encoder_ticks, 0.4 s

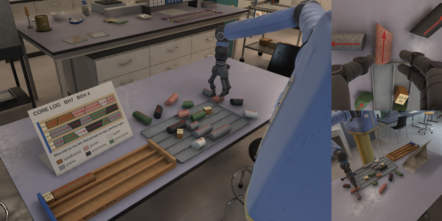R joints 98 82 -120 81 -69 4 -68, 578 -851 77, -1 0 -100, -92 38 1, 47, tips 0 -35 176, 15 34 178, -15 35 178. Torso joints 742. Base. Camera 101 650 857, 42 -75 -51, -87 -49 0
3166,2980,683,2971,1264,2091,1278,47,0,-35,176,15,34,178,-15,35,178,742,0,0,2048

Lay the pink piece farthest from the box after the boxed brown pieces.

3138,2966,679,2945,1297,2108,1281,39,0,-32,176,15,31,178,-15,32,178,742,0,0,2048
